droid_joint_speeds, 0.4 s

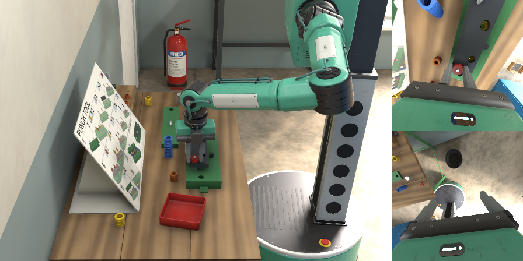R joints 113 54 -92 118 -71 98 -115, 478 -241 336, 0 0 -100, 0 -100 0, 110. L joints 20 89 -36 111 83 -75 -57, 434 535 73, 0 0 -100, -98 -20 0, 27. Torso joints 651. Base. Camera 346 1793 962, 6 -84 -53, -100 -8 2

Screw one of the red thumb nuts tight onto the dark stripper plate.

[0.00, 0.00, 0.00, 0.00, 0.00, 0.00, 0.00, 0.00, 0.00, -0.01, 0.01, -0.01, 0.02, -0.02, -2.24, 1.00, 0.000, 0.000, 0.000, 0.000]
